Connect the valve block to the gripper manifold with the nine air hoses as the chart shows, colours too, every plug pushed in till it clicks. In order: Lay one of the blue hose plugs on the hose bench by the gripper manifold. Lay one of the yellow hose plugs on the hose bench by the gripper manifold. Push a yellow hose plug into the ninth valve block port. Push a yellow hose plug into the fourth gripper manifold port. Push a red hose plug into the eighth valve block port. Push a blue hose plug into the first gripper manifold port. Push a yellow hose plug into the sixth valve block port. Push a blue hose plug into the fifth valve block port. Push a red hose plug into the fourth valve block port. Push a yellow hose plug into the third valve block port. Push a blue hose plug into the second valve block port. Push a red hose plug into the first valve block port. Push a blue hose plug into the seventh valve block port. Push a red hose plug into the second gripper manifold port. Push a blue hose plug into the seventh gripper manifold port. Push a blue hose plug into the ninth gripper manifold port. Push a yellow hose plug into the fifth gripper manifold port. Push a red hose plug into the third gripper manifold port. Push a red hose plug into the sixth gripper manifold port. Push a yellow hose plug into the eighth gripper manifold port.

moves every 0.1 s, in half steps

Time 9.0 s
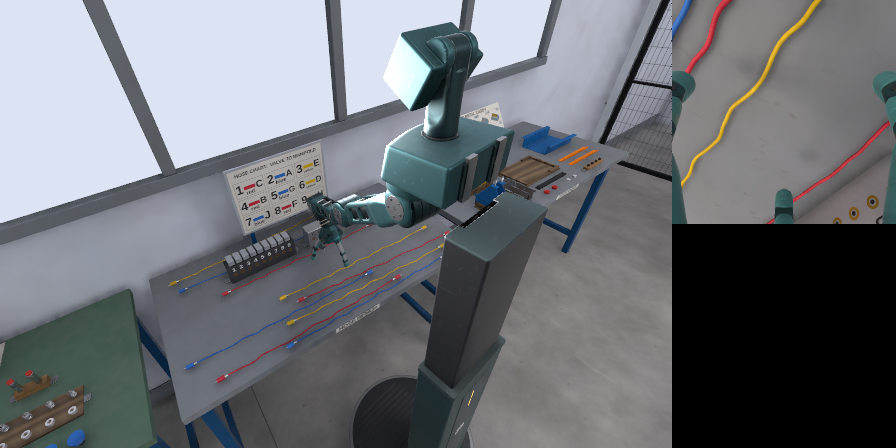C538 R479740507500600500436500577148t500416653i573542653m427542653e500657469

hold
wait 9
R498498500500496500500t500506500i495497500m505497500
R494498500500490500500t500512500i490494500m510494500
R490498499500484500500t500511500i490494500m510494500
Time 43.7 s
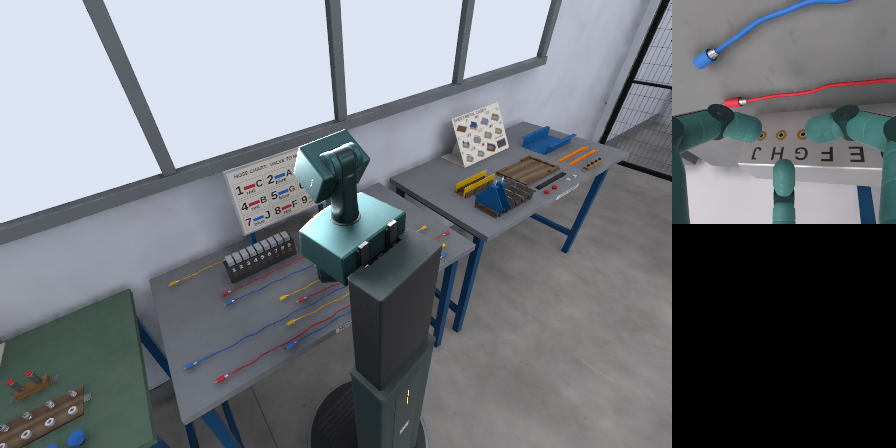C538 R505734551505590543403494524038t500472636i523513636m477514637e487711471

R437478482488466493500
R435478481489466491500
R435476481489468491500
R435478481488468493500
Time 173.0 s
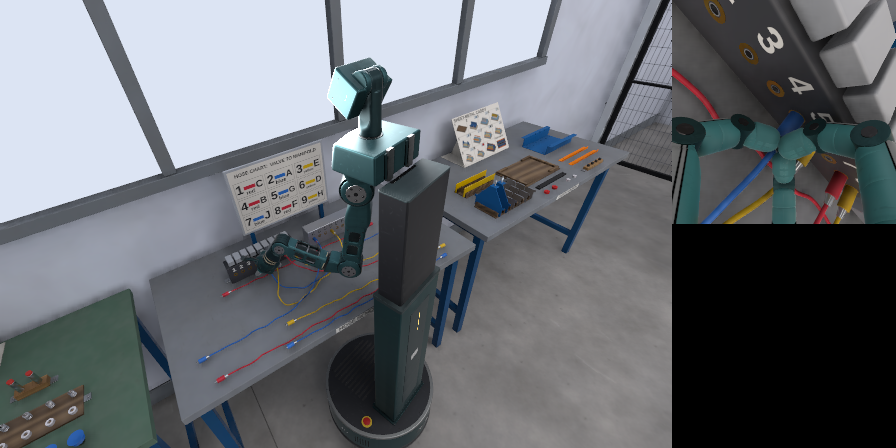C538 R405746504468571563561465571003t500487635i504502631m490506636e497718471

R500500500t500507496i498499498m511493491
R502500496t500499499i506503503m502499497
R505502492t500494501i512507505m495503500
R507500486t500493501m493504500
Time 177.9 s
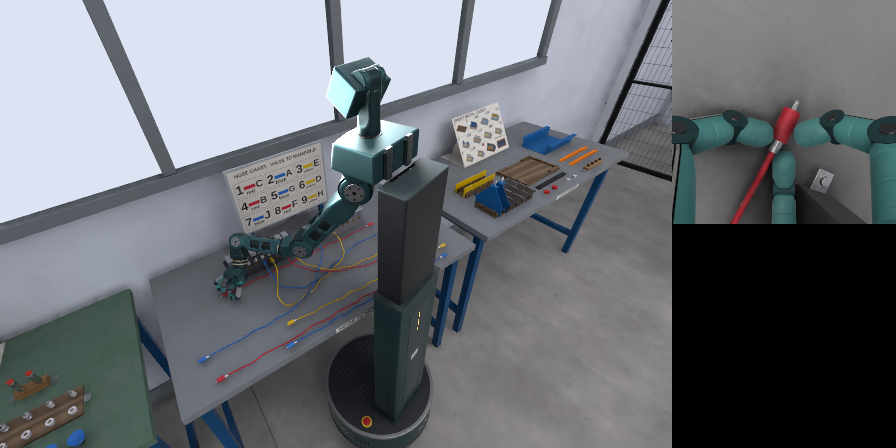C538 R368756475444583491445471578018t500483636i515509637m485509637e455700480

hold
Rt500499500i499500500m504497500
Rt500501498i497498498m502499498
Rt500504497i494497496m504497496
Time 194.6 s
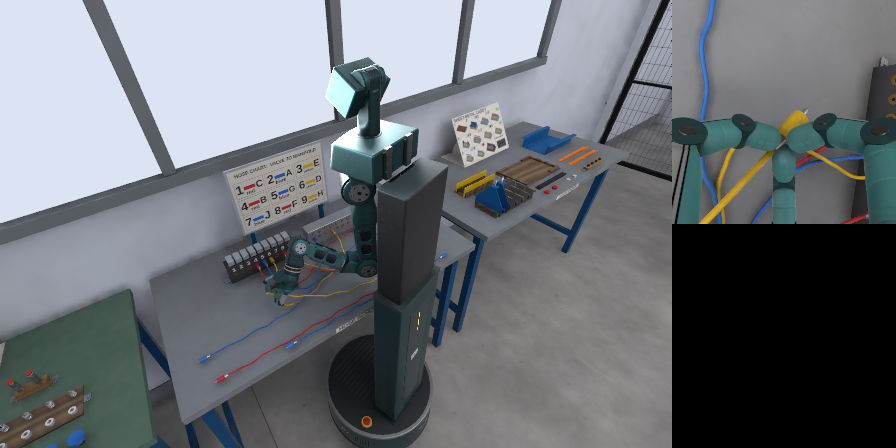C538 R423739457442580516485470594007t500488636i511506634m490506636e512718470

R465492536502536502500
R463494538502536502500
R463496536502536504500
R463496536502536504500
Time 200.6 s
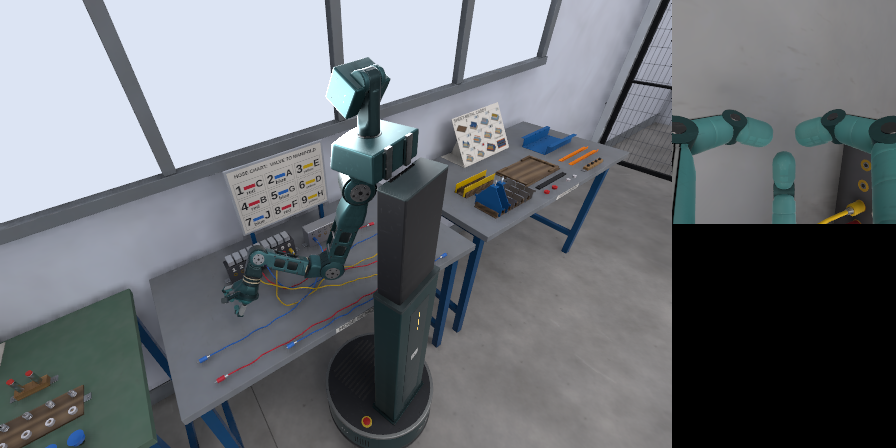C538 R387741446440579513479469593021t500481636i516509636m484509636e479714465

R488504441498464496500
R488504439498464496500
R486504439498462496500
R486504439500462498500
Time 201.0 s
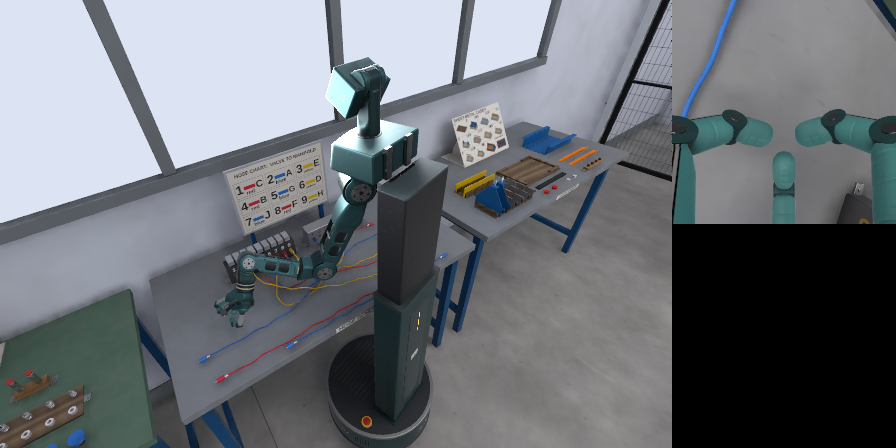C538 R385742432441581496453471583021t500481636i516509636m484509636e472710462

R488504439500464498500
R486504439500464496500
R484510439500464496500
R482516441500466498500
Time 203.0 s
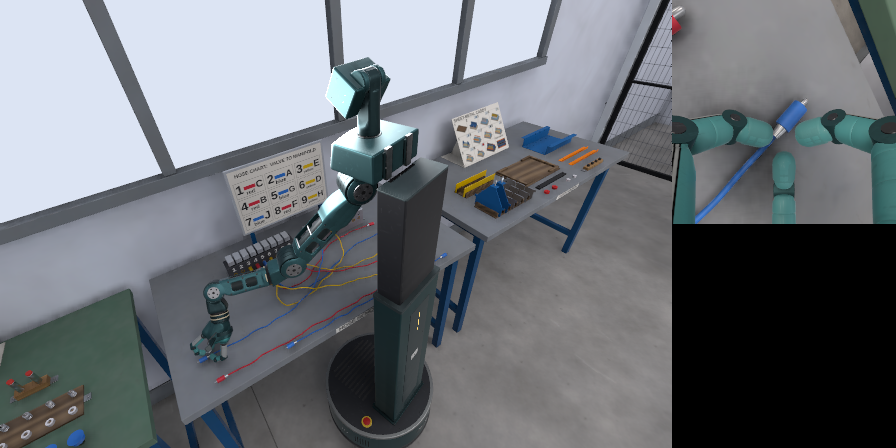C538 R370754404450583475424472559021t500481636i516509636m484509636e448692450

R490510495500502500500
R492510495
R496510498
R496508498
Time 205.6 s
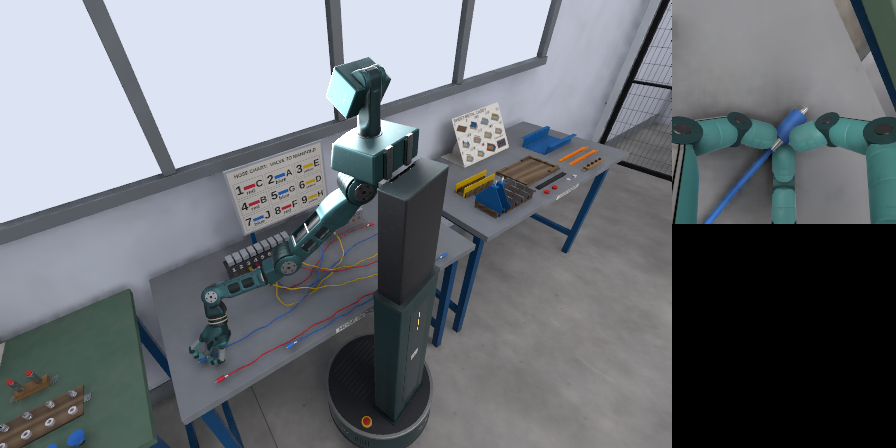C538 R368756403449583476425472560010t500485636i512507634m491505636e445688448

R502500502
R502492502
R500480500i499500501
R500470500t500503499i498499500m504498498
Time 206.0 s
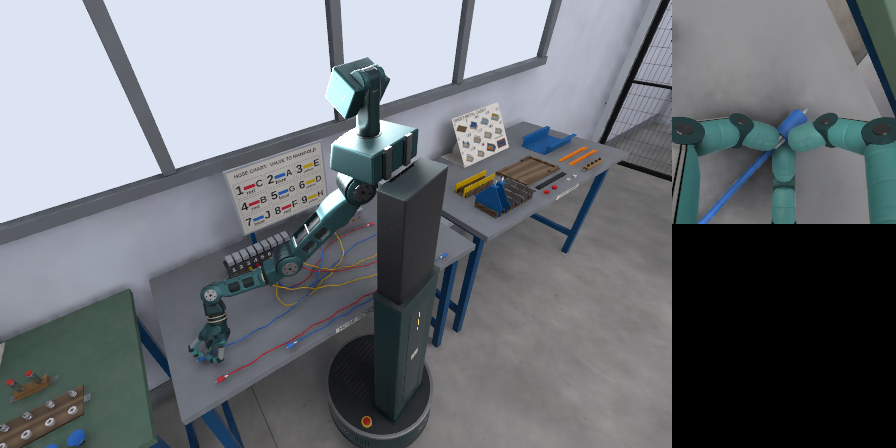C538 R368754403450583476425472560008t500486635i511507634m491505636e446689449

R500466500m504498497
R500468500i498499499
R500482500i498499499m505497497
R500494500
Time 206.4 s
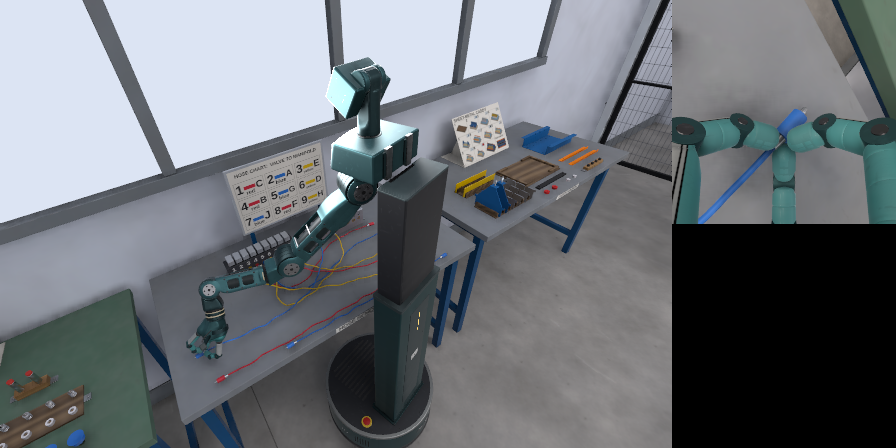C538 R368749404450583476425472560007t500486636i510506634m491505637e447690449

hold
hold
hold
R503498508500506500500
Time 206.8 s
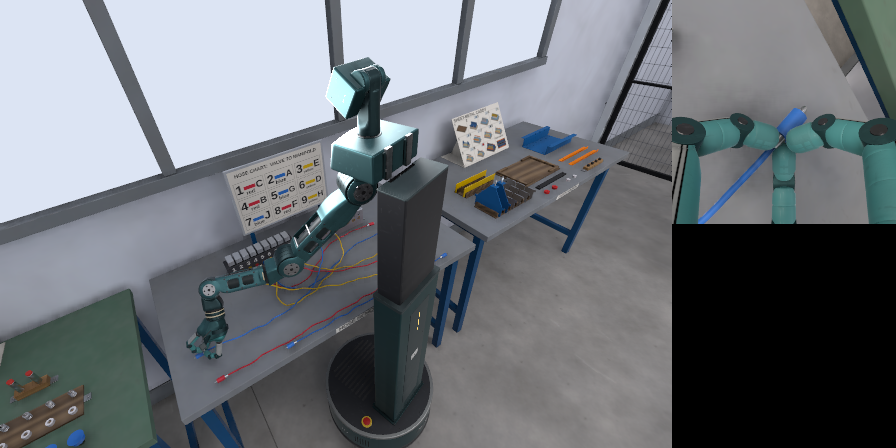C538 R368748404449583476425472560007t500486636i510506634m491505637e447690449

R507494519500512500500
R512490529500518502500
R515486539500524502500
R521484550498530502500t500504498i498499500m505497496
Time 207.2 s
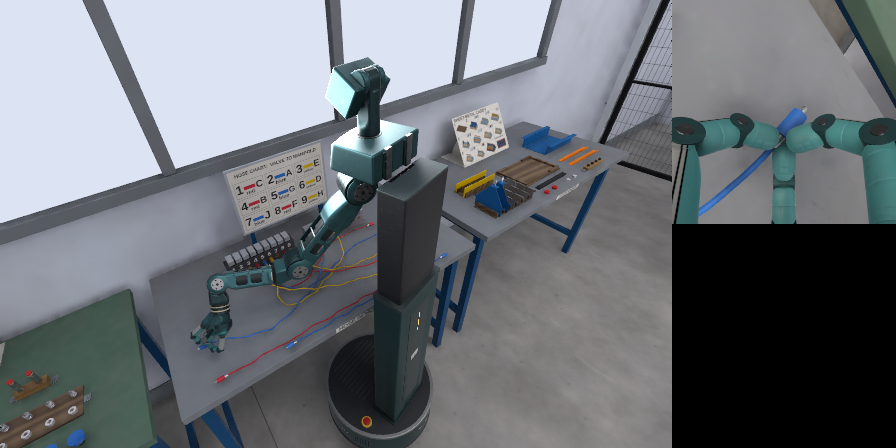C538 R371746411446582484436471571007t500486636i510506634m491505637e453697452

R522482556498534504500
R522484556500534504500i498499499m506497496
R520484556500536504500t500505497i497498498m507496495
R520486558500536504500t500504498i498499499m506496496
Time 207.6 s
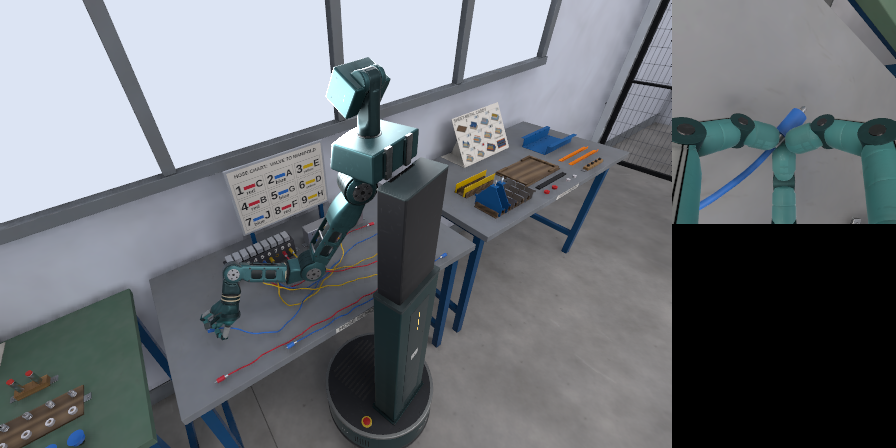C538 R376742424441581498458471586005t500487636i509505633m491505637e463705457

R522486558502536502500m505497496
R522486558502536502500i500500501m506497496
R520488556502534504500
R520490556502534504500
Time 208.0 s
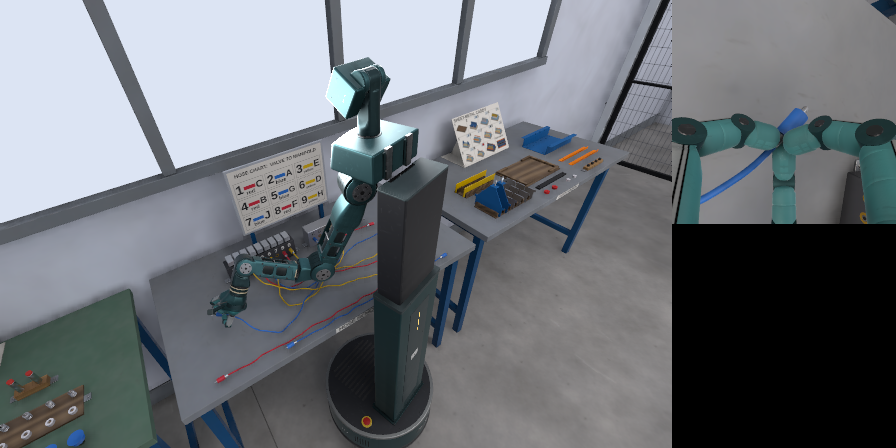C538 R380739437441579515482469594005t500487637i508504633m491505637e471710460

R520492558502536504500
R520494558502536504500
R522496558502536502500
R522496558502536502500
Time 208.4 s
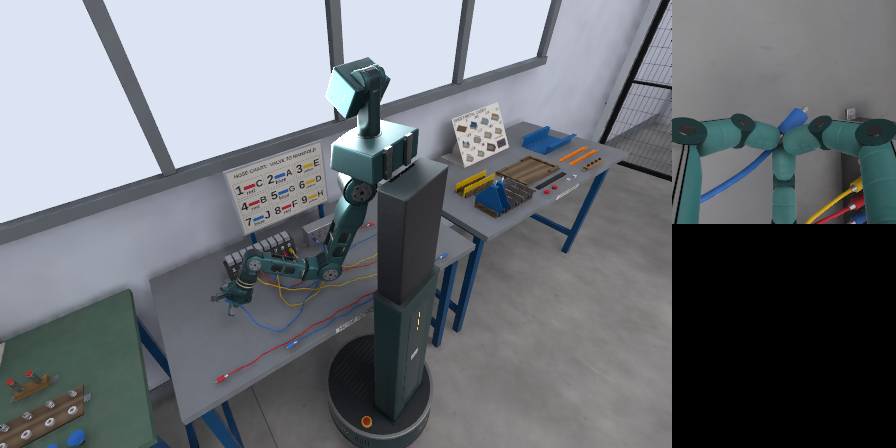C538 R385738450445578531509469595005t500487637i508504633m491505638e477713462

R520498558502536504500
R520500556502536502500
R520502558504536502500
R518504559504536502500
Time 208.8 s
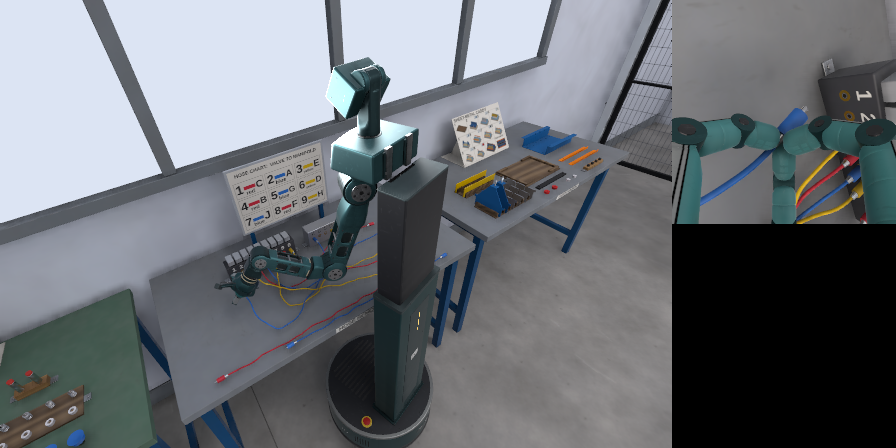C538 R390738463454576546535468588005t500487637i508504633m491505638e481714464

R516508561504534502500
R509516567504532502500
R503524572502530502500
R493526566502522502500
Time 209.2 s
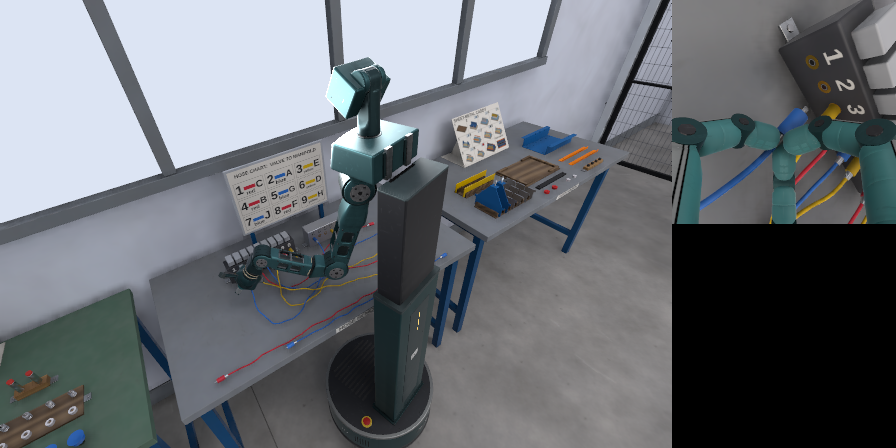C538 R392742478465575556555467577005t500487637i508504633m491505638e483715466

R486526553502512500500
R483522537502506500500
R488516523
R493508512
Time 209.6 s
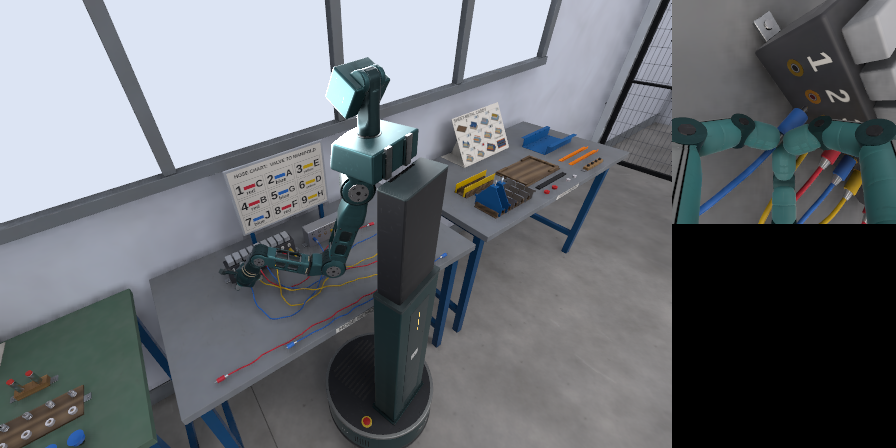C538 R389746486468574559558466574005t500487637i508504633m491505638e482714468

hold
R500500500
hold
R500500502
R496500506498498500500
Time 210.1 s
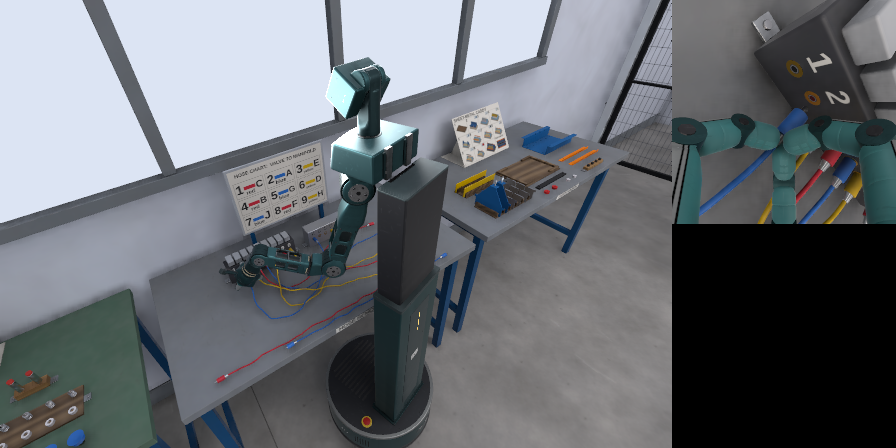C538 R389746486467574558558467575005t500487637i508504633m491505638e482714468

R493500510
R493500512498500500500
R491500513498500500500
R491500513
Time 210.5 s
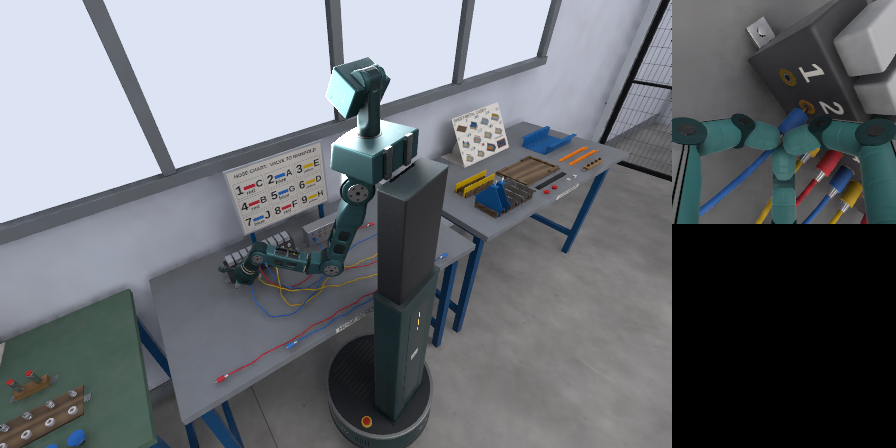C538 R387747488467575557557468575005t500487637i508504633m491505638e480714469

R493500512
R495500510t500505497i499500500m507496495
R495500510
Ri498499499m508495494
Rt500506497
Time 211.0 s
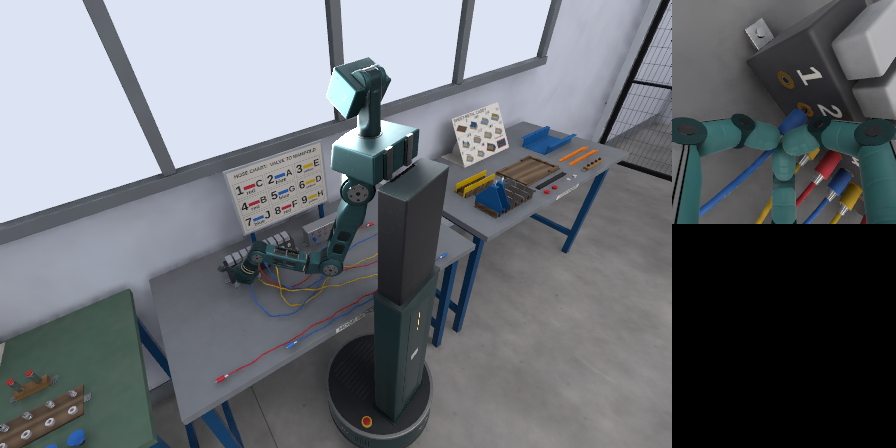C538 R387747489468576557557468575004t500487636i507504633m491505637e479714469

Rt500507496i497498498m510494492
R493500514t500512492i491495493m516491486
R489500519t500516488i486492488m521488480
R486500523500500500500t500517488m522487479
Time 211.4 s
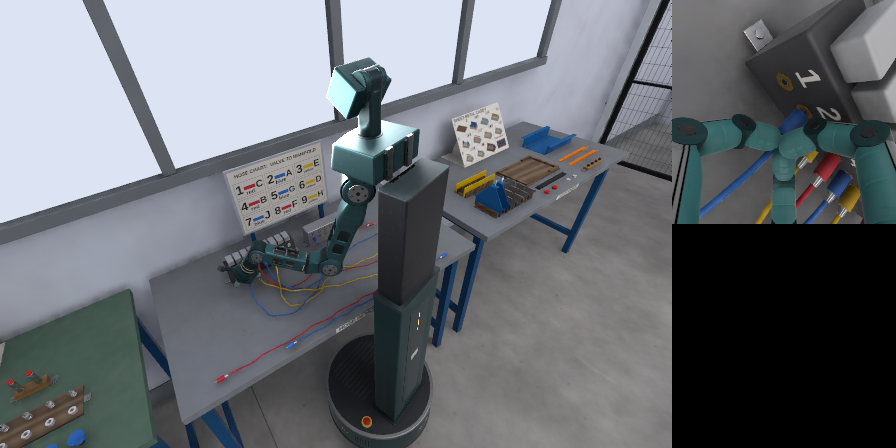C538 R386747489468576557557468576002t500488636i504502632m491505637e479714470

R486500525
R482500531
R482500533
R484500531
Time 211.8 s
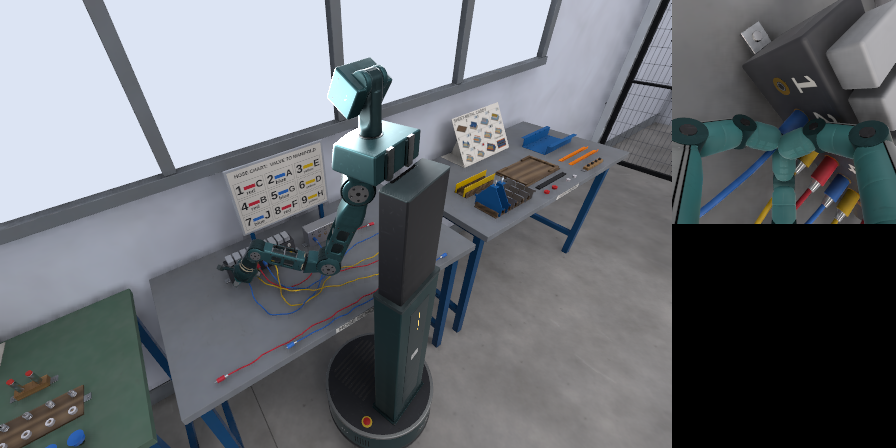C538 R386747490468577556557468576002t500488636i504502632m491505637e477713470

hold
hold
R491498519
R497498508
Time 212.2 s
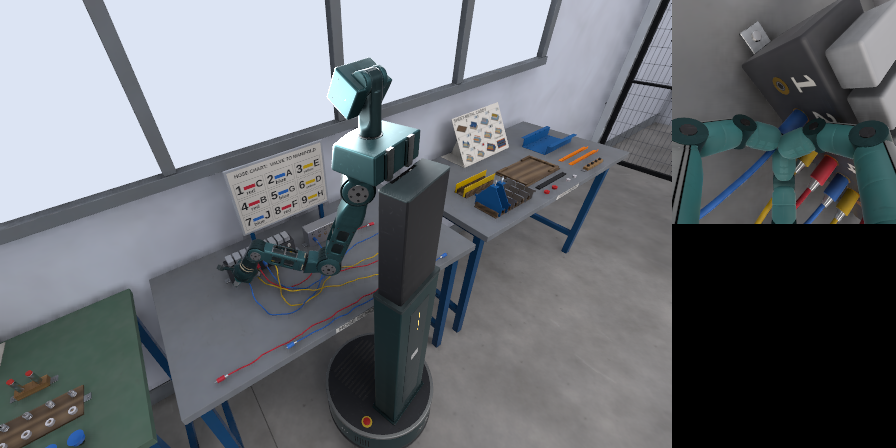C538 R386746490468576556557468576001t500488636i504502632m491505638e478713470

R500500502t500511491i493496493m516491485
R502500498t500501497i504502501m504498494
R505500492t500494500i511507504m494503498
R509498487t500492500i512507504m492504499
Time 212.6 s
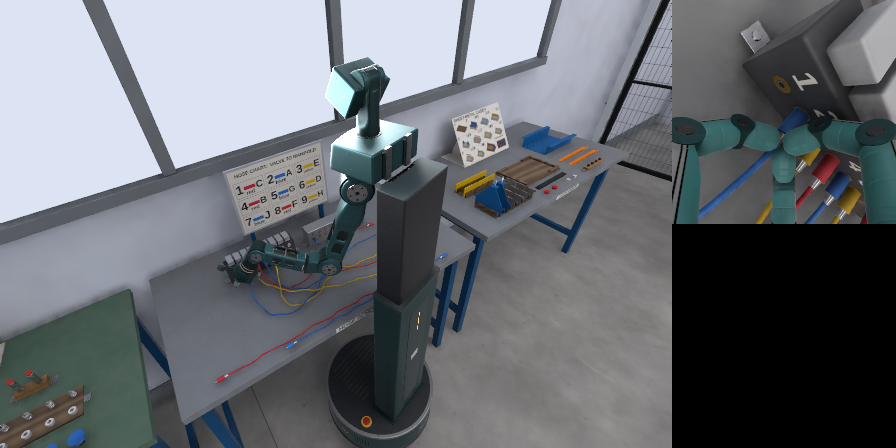C538 R386746489468576557557468575009t500485636i510506634m490506635e479714470

R512488479t500492501m491505500
R514478473500498500500t500497501m492504502
R517468459500488500500i501501501m496502501
R516462445500478498500t500501500m500500501
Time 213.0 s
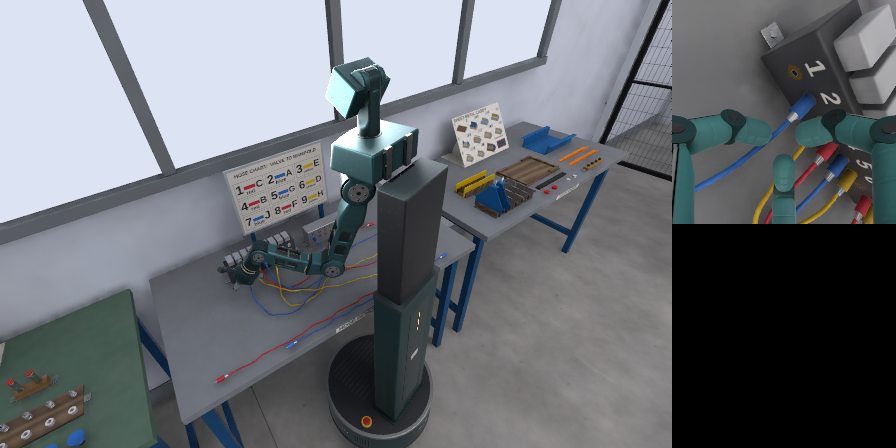C538 R389741482464576555552468579023t500480637i517510636m482511636e481714468

R515472433498472498500m502499500
R513490431498466498500
R513500429498464498500
R511504429498464498500
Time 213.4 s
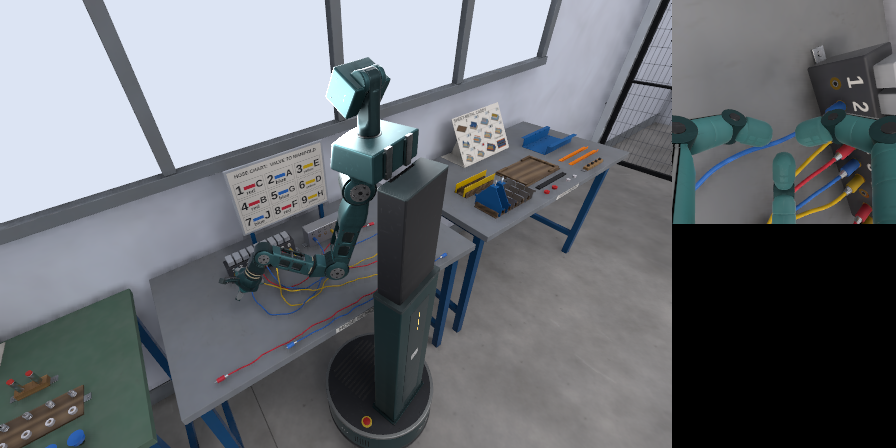C538 R392739466453577543530468590022t500481636i516509637m483510636e484715466

R511504429498464498500
R511504431498464498500
R511504429496464496500
R511504429496464496500
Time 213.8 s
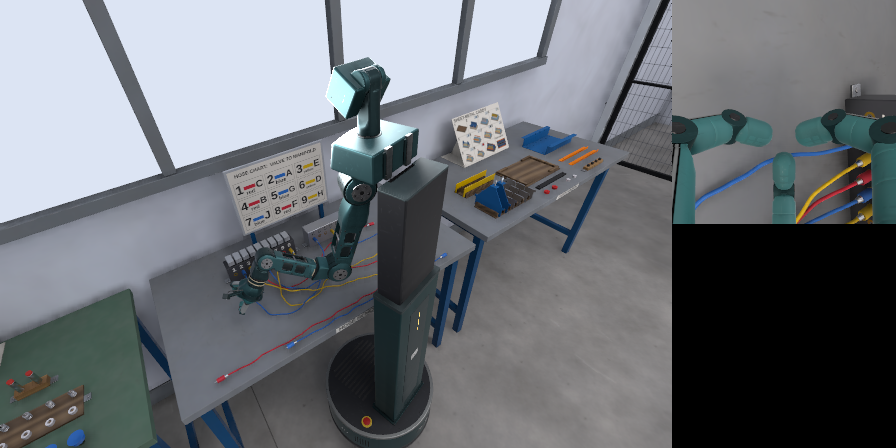C538 R394739449444578528504469595021t500481636i516509637m483510636e486715464

R509504430498462498500
R509504430500462498500
R511504429498464496500
R511504429498464496500
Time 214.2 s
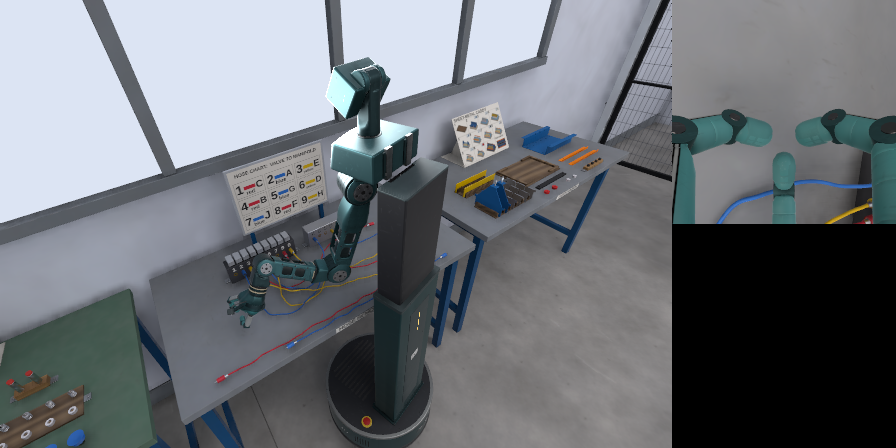C538 R396741433441580511477470593021t500481636i516509637m483510636e485715462

R509504428498464498500
R509504430498464498500
R509504430500464496500
R509502428500462496500
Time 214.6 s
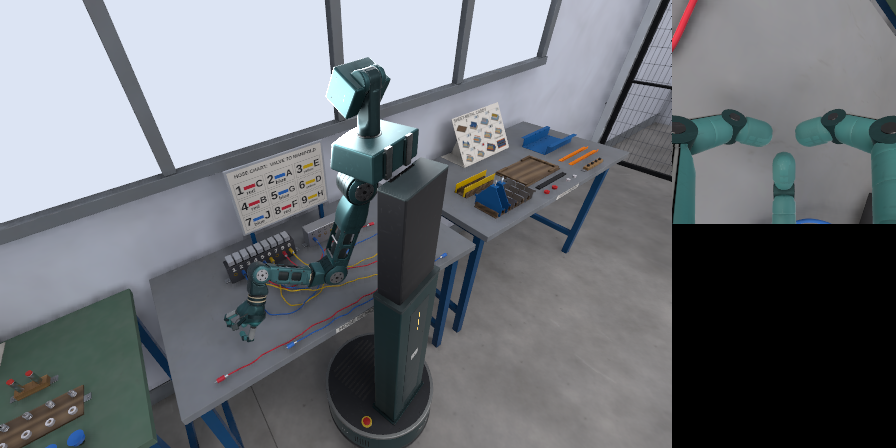C538 R398741417441581495452470583021t500481636i516509637m483510636e481714459

R509504428500462496500
R509504428500464498500
R507508430500464498500
R505514432500466496500
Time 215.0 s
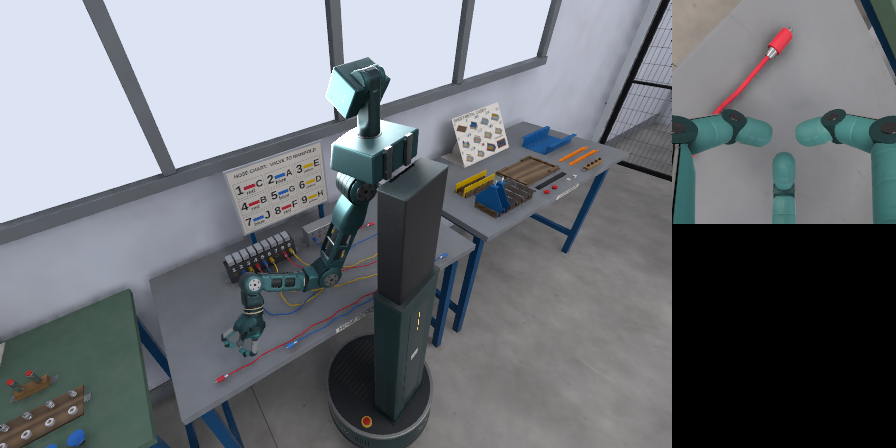C538 R400743401446582480431471566021t500481636i516509637m483510636e476711454

R498520438500470496500
R494528447500476498500
R490530465500486500500
R491526481500494500500
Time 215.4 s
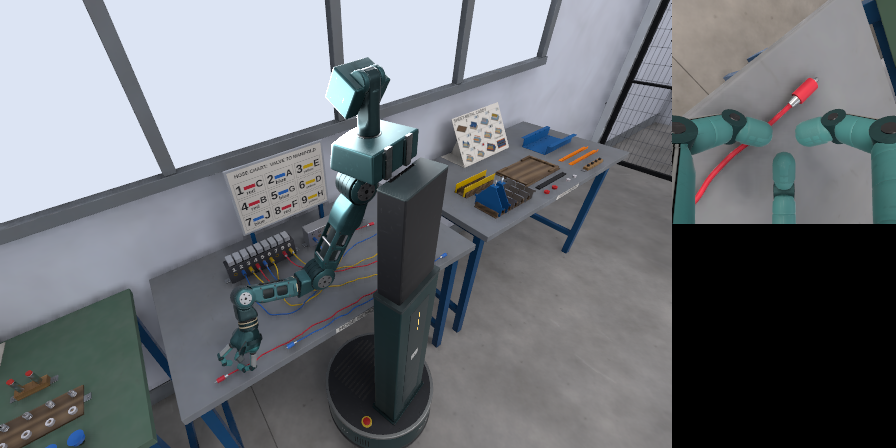C538 R398749391451583473422471555021t500481636i516509637m483510636e470707449

R494514494
R498504498498498500500
R500500500
hold
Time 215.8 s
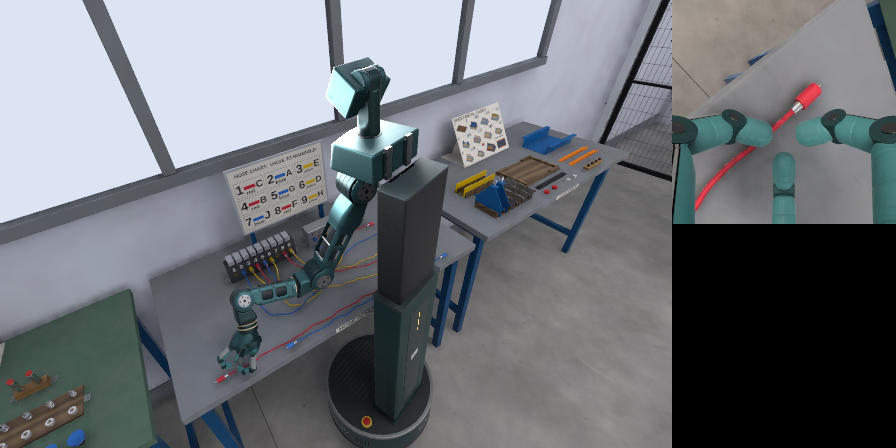C538 R398750391451583472421472554021t500481636i516509637m483510636e469707448

hold
R492502495
R486504493500498500500
R483504491500496500500
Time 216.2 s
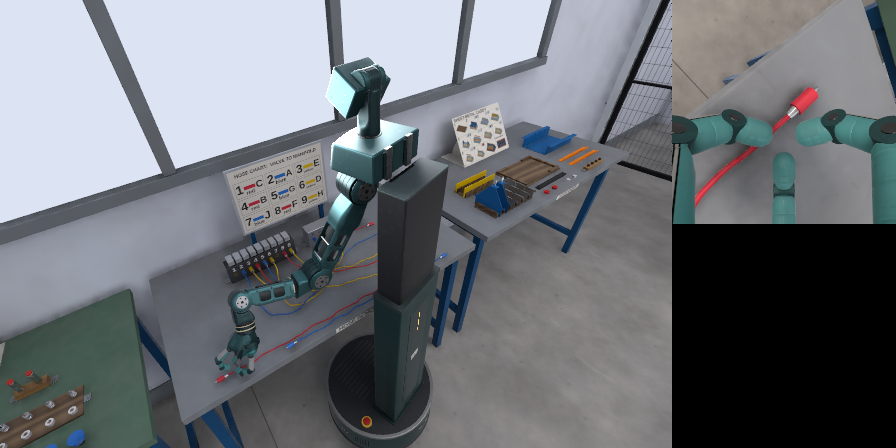C538 R396751389452583471420472554021t500481636i516509637m483510636e468706448

R481506489500496500500
R479510486500496500500
R481512489
R483512491500498500500
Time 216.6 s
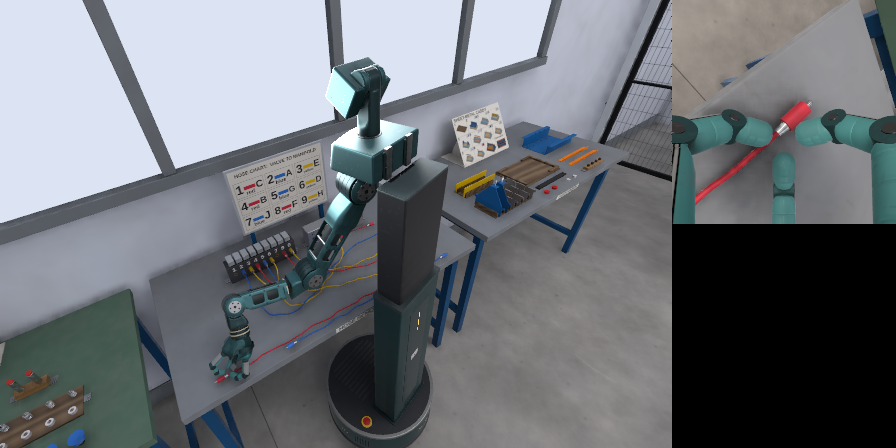C538 R392753387452583470419472552021t500481636i516509637m483510636e463702445

R486512493500498500500
R490512495
R494512498
R496510498500498500500
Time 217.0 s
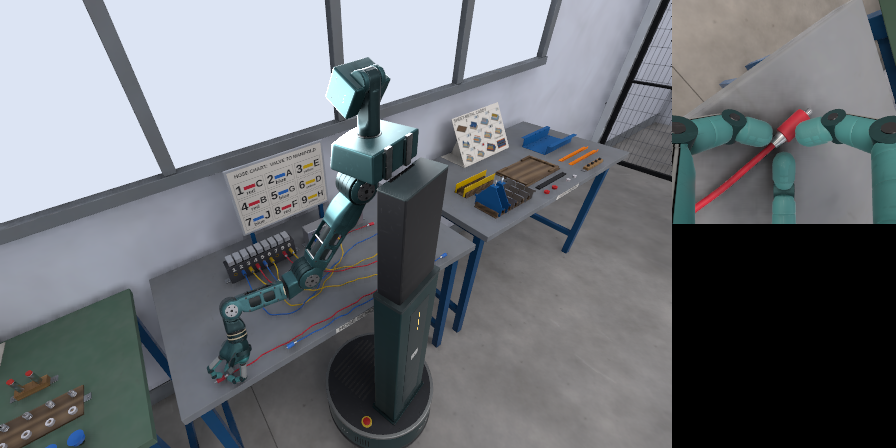C538 R390756386453583470418472551021t500481636i516509637m483510636e461700444

R498508498
hold
R500504500
Rt500503500i497499500m502499501
R500506500t500505500i496497500m504498501
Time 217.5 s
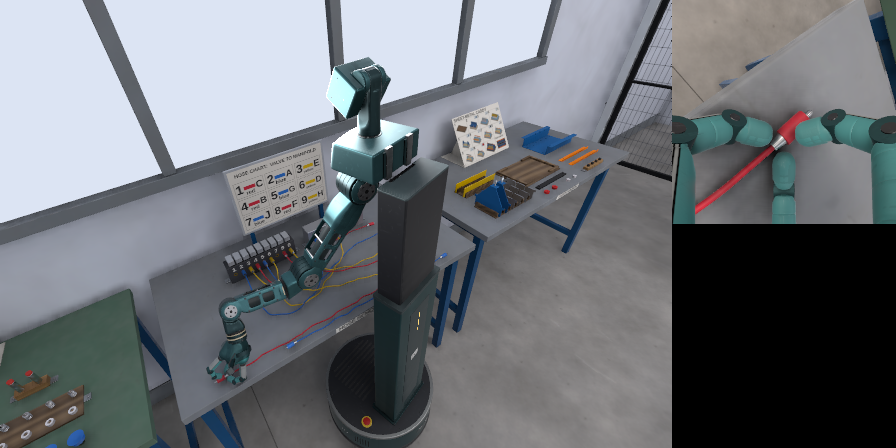C538 R390756385453583470418472550020t500482636i516509637m484509636e460700444

Ri495497500
Rt500504500i499500500m504498500
Rt500504500m505497500
Rt500504500m505497500
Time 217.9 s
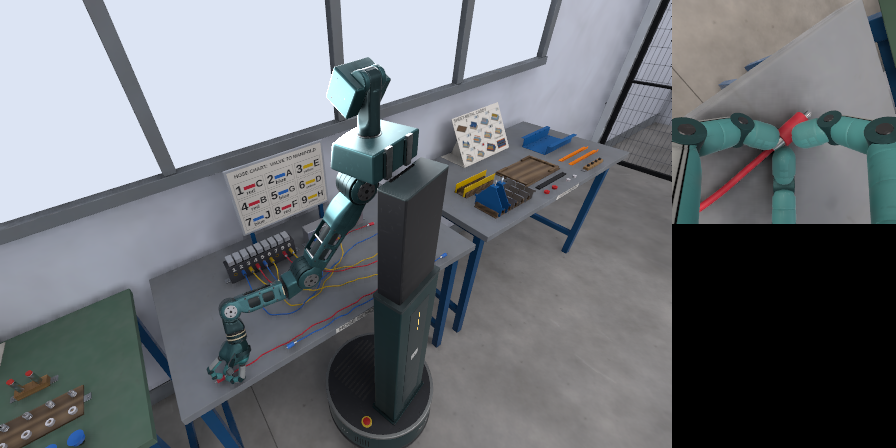C538 R389756385453583469418472550011t500487637i514508636m489506637e460700444

Rt500499500m505497500
Rt500501498i497498498m502499497
Rt500503497i495497497m505497495
Rm504498496
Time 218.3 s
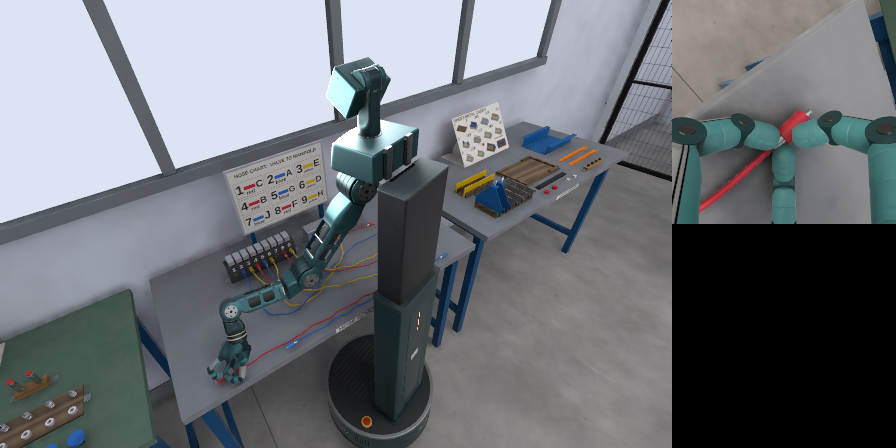C538 R390756385453583469418472550010t500487636i514508635m490506636e460700444

hold
Ri497498499
R500506500i498499500
Ri499499501
hold
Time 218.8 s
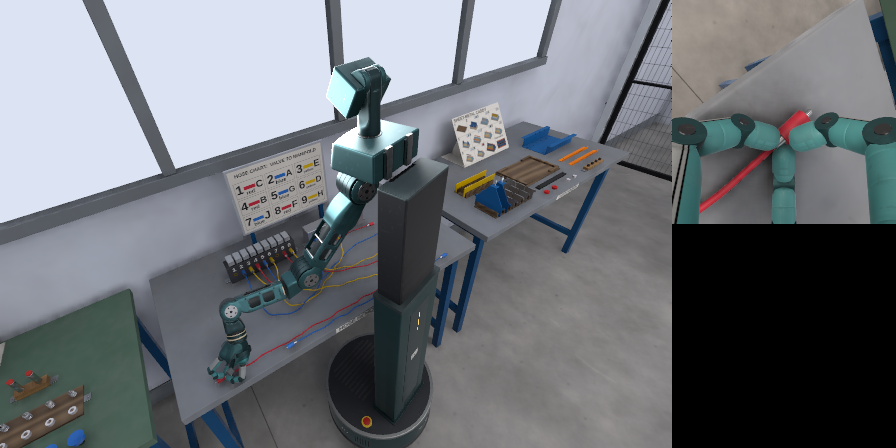C538 R390756385453583469418472550008t500487636i512507634m490506636e460700444

hold
hold
R500500500
R500492502
R500480500t500504497i500499501m504496496
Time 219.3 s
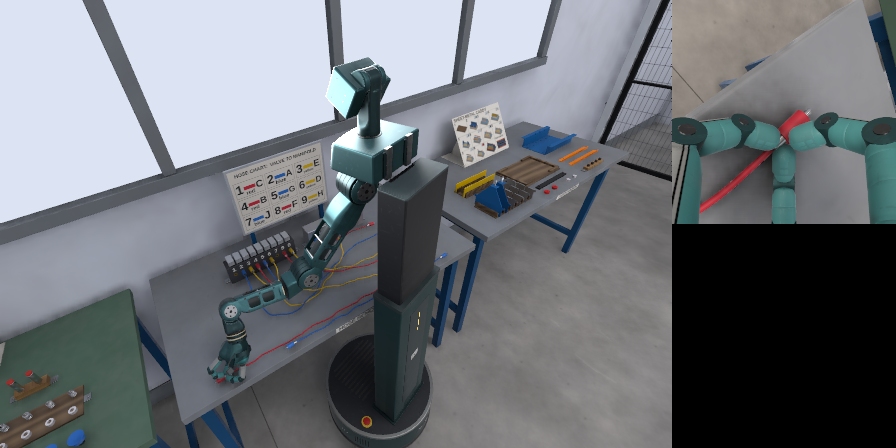C538 R389756385453583469418472550008t500487636i512507635m490506637e460700444

R500470500i499498500m505496495
R502466500t500503498i500499500m504496496
R502468500i497498498m504497497
R500480500
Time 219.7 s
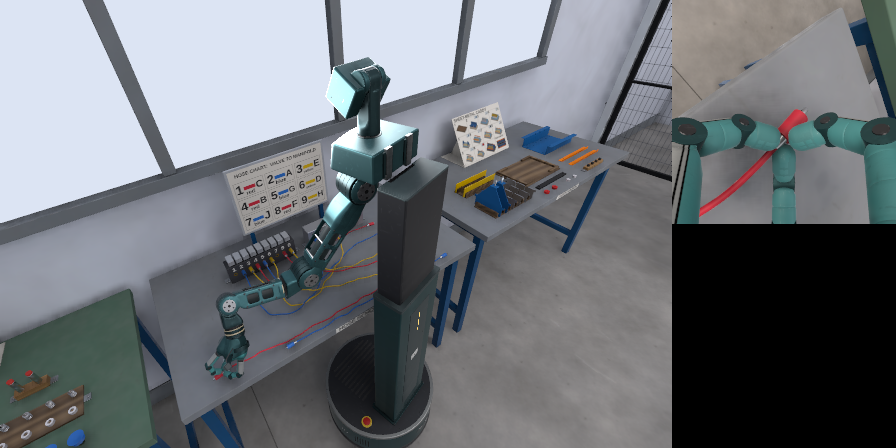C538 R390749385453583469418472550008t500488636i511507635m490506636e460700444

hold
hold
hold
R501496512500508500500
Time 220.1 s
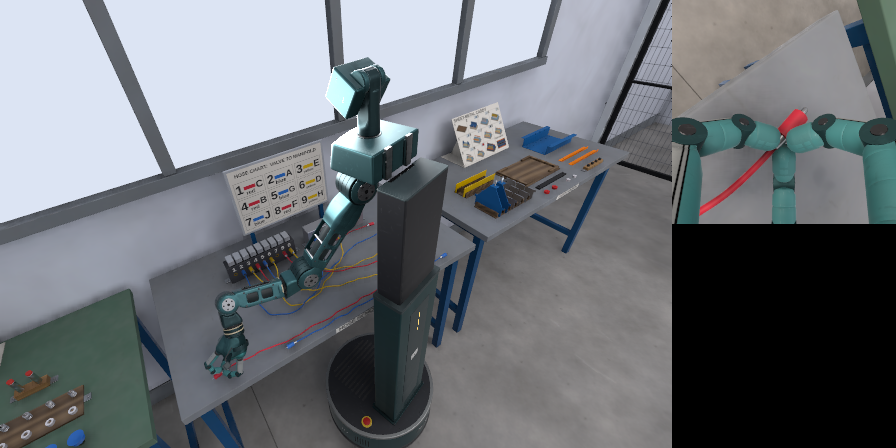C538 R390748385453583469418472550007t500488636i510506634m490506637e460700444

R500492526500516502500
R501490540500522502500
R500486550498526502500
R500484558498532502500
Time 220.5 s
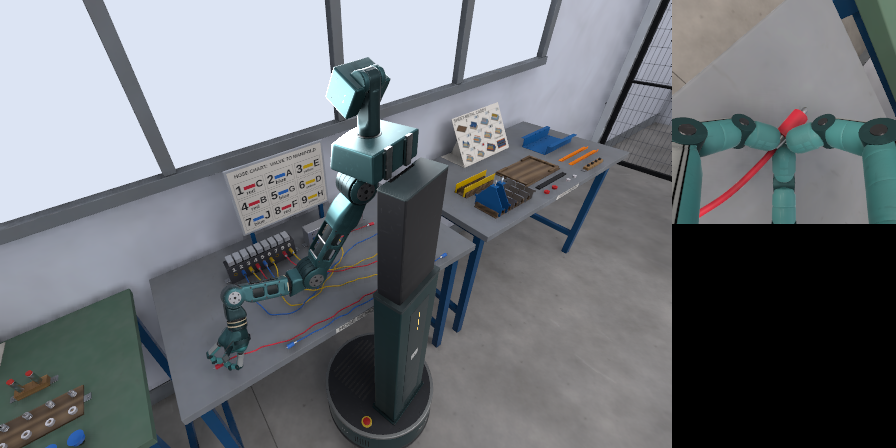C538 R389746394448582477427472563007t500488636i510506634m490506637e465704448

R499484564500536504500
R499484568500536504500
R499484566500536504500t500504498m505497496
R499484566500538504500
